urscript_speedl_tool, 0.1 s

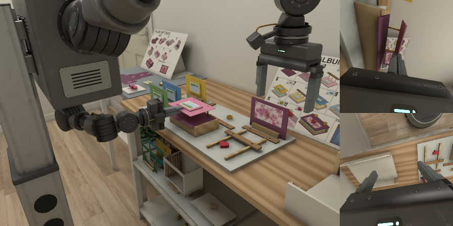R 236 225 548, 0 100 0, -54 0 84, 110. L 13 412 939, 92 0 40, 0 -100 1, 1. Base. Camera 512, -2 41 91, 100 5 0

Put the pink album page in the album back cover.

speedl(in_tool([0.000, 0.000, 0.000, 0.00, 0.00, 0.00]), a=5) # right
rq_move(0) # right
speedl(in_tool([-0.008, -0.022, -0.005, 0.00, 0.00, 0.00]), a=5) # left
rq_move(255) # left
set_base([0.000, 0.000, 0.00])
